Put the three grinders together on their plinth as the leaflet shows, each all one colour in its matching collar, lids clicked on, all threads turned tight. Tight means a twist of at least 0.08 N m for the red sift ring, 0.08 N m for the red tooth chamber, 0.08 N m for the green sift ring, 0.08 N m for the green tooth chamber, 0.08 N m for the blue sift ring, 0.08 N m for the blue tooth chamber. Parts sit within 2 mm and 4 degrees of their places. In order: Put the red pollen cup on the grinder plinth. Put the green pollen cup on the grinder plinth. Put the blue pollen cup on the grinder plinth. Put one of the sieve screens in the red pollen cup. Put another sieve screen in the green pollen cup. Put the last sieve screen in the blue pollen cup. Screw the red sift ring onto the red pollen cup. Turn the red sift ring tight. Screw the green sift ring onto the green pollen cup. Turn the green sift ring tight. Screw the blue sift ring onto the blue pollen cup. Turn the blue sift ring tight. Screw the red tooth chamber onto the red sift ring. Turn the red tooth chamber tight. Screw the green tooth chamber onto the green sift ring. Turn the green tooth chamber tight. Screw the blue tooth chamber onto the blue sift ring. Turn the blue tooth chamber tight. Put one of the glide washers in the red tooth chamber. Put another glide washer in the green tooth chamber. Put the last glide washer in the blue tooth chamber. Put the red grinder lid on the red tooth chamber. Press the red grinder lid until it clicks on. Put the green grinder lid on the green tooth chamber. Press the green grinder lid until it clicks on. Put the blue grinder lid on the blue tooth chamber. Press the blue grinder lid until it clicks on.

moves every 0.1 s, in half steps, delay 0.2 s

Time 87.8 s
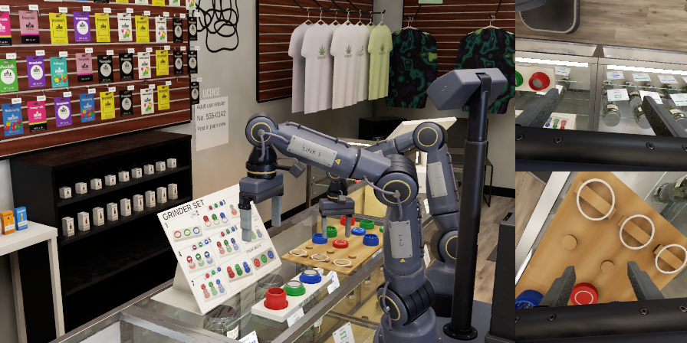C512 R568658722500600499401499484068e633568692 L502599562500600500444500417110e575568559

R571506622501462498500
R570510624500462500500
R568514623502462501500
R570514624502460501500
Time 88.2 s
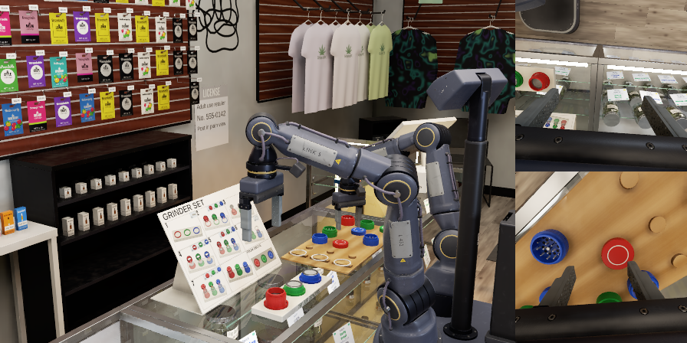C512 R582659748500600499409500458068e637570699 L502599562500600500444500417110e575568559

R569514621500460500500
R571514622501460498500
R565514612503462499500
R558512600502462501500
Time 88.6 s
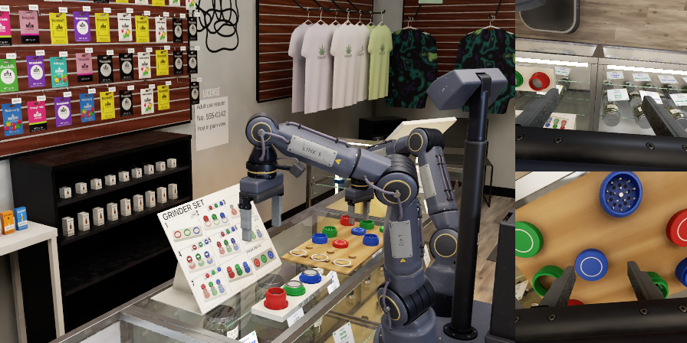C512 R597662773500600499424499435068e635575709 L502599562500600500444500417110e575568559

R540506569502468501500
R522502537502478501500
R509498513502488501500
hold
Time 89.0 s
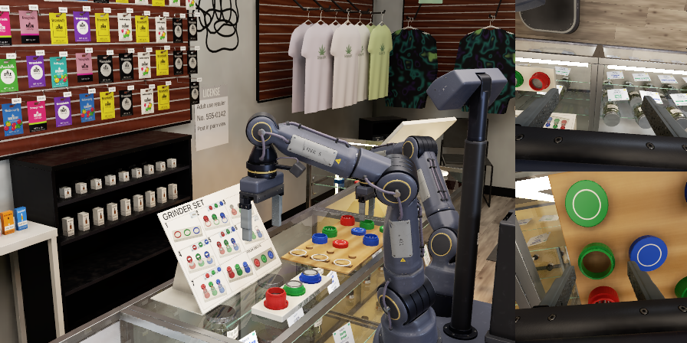C512 R607665792500600499442499419068e634584721 L502599562500600500444500417110e575568559

hold
hold
hold
hold
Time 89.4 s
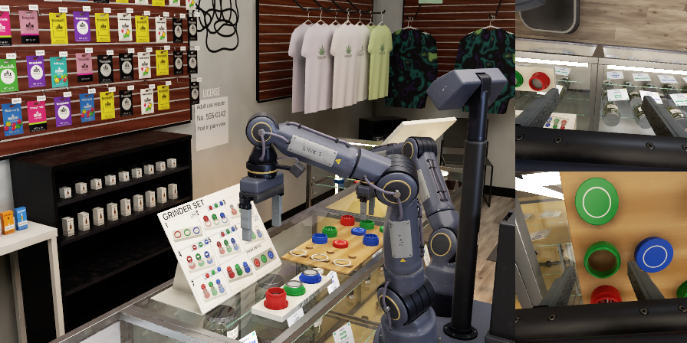C512 R607665793500600500445500417068e634585722 L502599562500600500444500417110e575568559

R497500496
hold
hold
R502498496
hold
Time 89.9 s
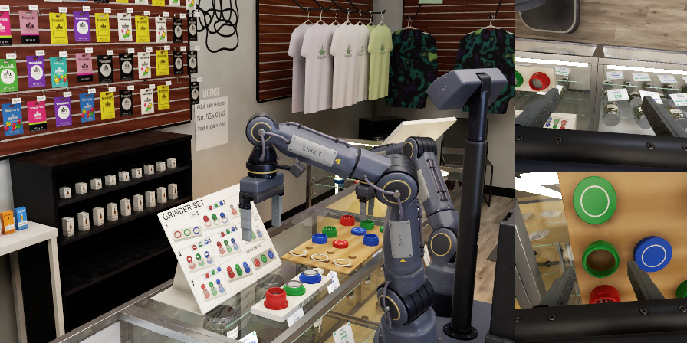C512 R607665792500600500445500417068e634584722 L502599562500600500444500417110e575568559

hold
R503506499
R504518497
R504528497
R504532497
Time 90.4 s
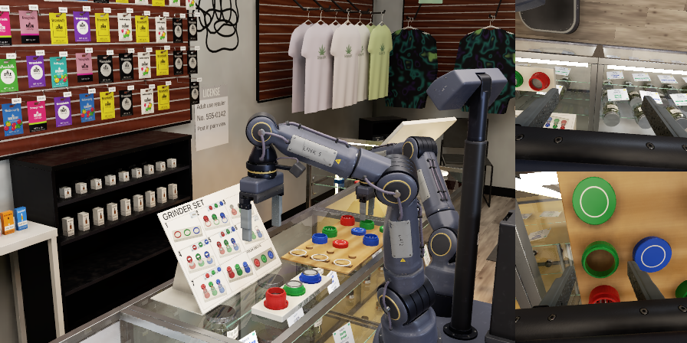C512 R607665792500600500445500417068e634584722 L502599562500600500444500417110e575568559

R503528499
R501522498
R501512498
hold
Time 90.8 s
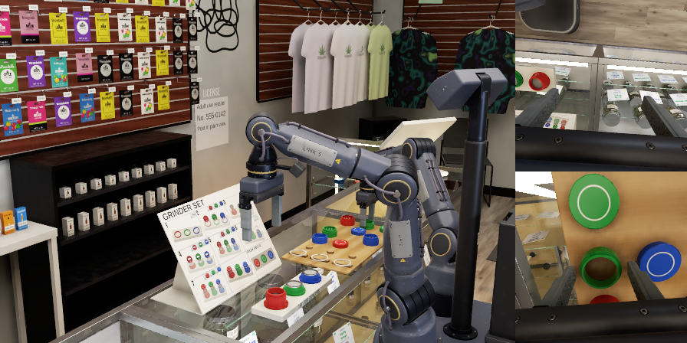C512 R607671792500600500445500417068e634586723 L502599562500600500444500417110e575568559

hold
hold
R501498498500500500460
R501498498500500500460
R501498498500500500460
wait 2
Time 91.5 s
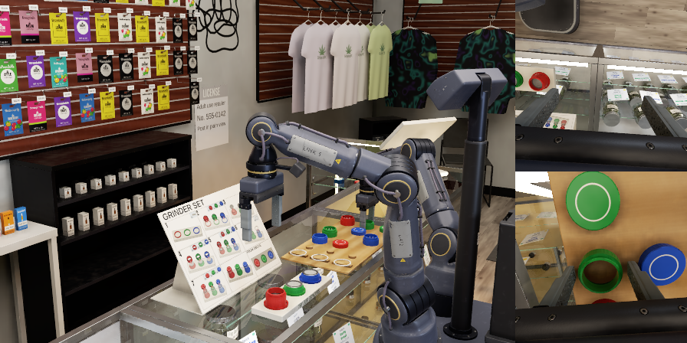C512 R607673792500600500445500417068e633586723 L502599562500600500444500417110e575568559

R503498499500500500460
R503498499500500500490
R503498499500500500490
R501494498500500500490
R501486498
R500464496500498500500
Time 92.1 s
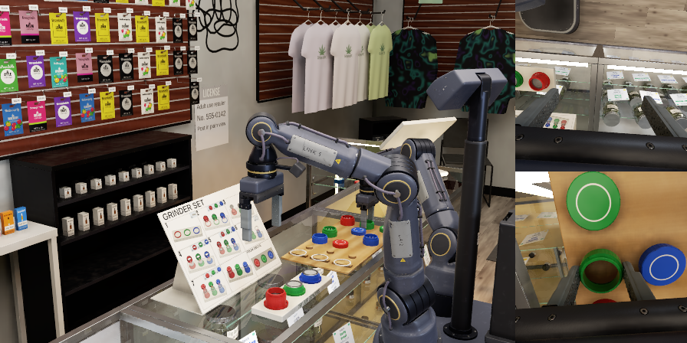C512 R607673792500600500445500417055e633586724 L502599562500600500444500417110e575568559

R497436492500494500500
R488418474502480501500
R472424444500458500500
R458444414500434500500
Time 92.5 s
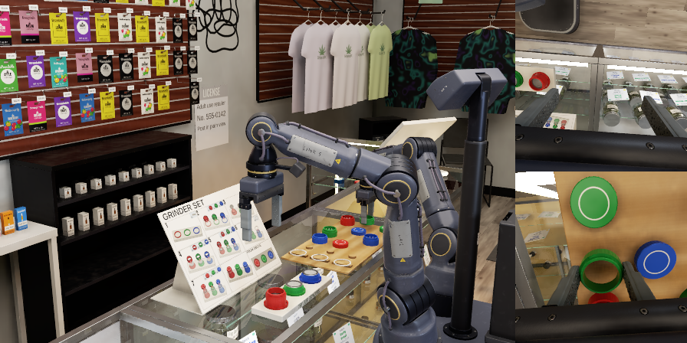C512 R607666791500600500446500416055e634584722 L502599562500600500444500417110e575568559

R442470391500414500500
R437490379500404500500
R434498376501402498500
R435498379500402500500
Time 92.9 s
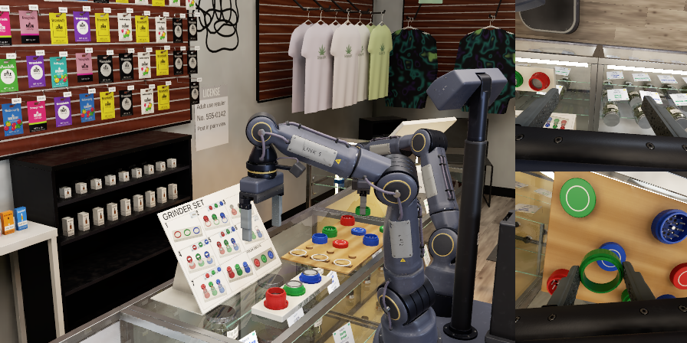C512 R599655776499600500486500401055e640576712 L502599562500600500444500417110e575568559

R432498375498400499500
R433498373498400499500
R436498377500402500500
R435498374499400502500
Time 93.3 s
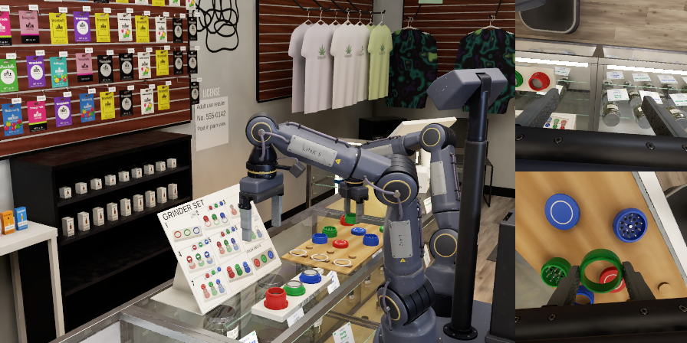C512 R585654750500600500554500416055e644572704 L502599562500600500444500417110e575568559

R436498377499402502500
R432500375498400499500
R435500379500404500500
R432500375500400500500
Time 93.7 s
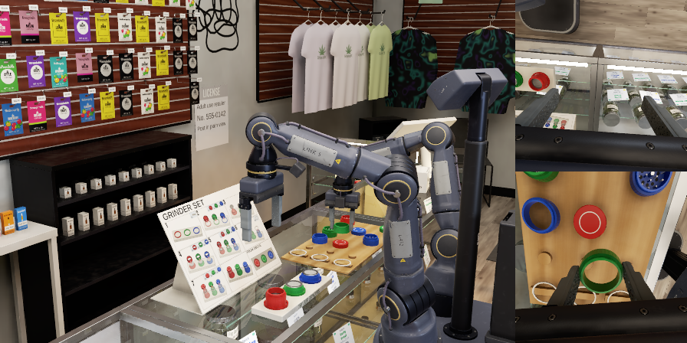C512 R571654725500600500596500472055e642571702 L502599562500600500444500417110e575568559

R436498377499402502500
R434500376498400499500e431512490
R434504376498400499500
R435508374500400500500
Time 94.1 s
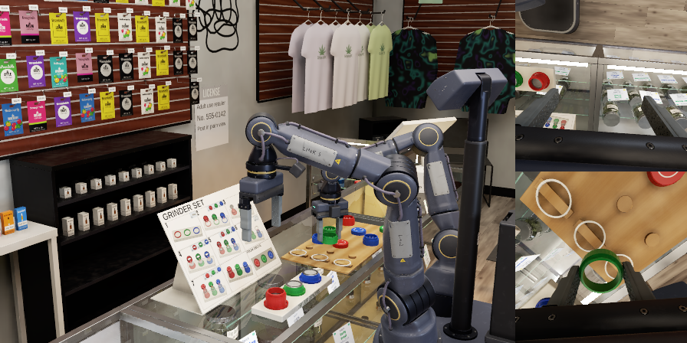C512 R557654700500600501591500541055e632572702 L502599562500600500444500417110e575568559

R437512379499402502500
R437516379499402502500
R434518376497400501500
R438516382499406502500
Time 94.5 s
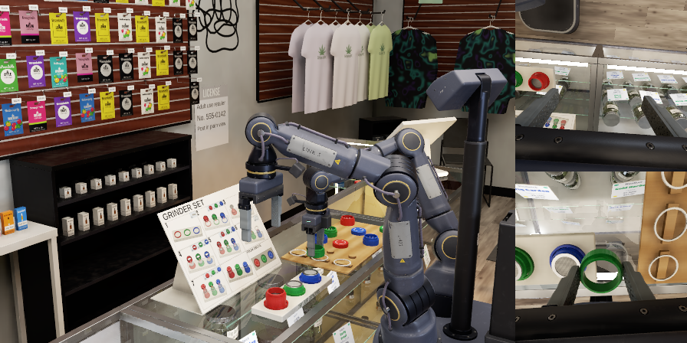C512 R543656674501600501543499590055e615576698 L502599562500600500444500417110e575568559

R442514391499412502500
R456512413499430502500
R473506446500456500500
R488502474499476502500
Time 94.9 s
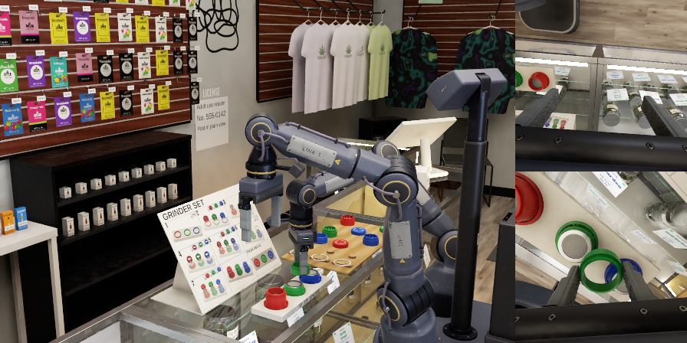C512 R530660649500600500475500597055e595586690 L502599562500600500444500417110e575568559

R498500490
hold
hold
hold
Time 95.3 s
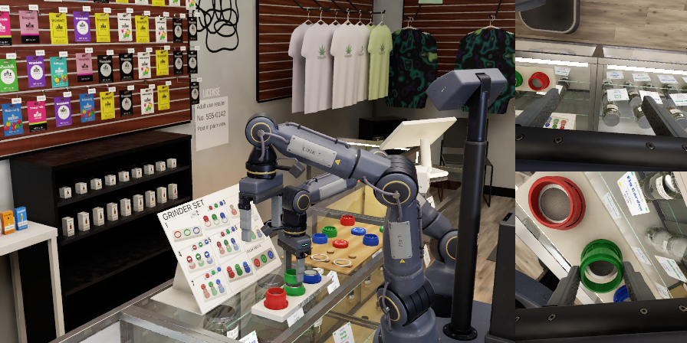C512 R525661642500600500454500589055e589589686 L502599562500600500444500417110e575568559

hold
hold
R504498504
hold
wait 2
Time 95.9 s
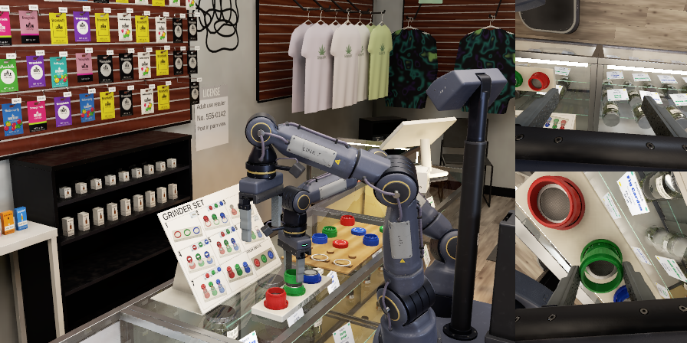C512 R526661642500600500455500589055e589589687 L502599562500600500444500417110e575568559

R504502500
R504508500
R504514502
R502514501
R502512501
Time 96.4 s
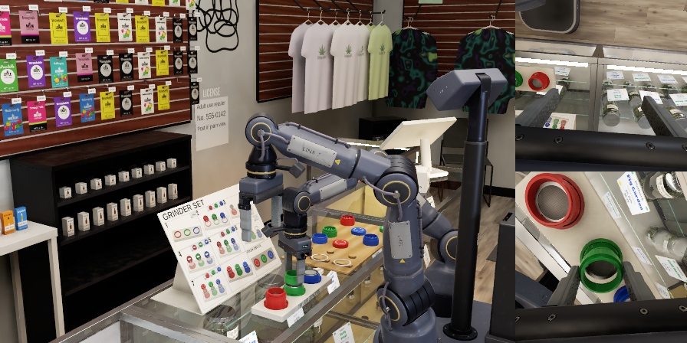C512 R526662642500600500455500589055e589589687 L502599562500600500444500417110e575568559

R504512500
R504510500
R502508501
hold
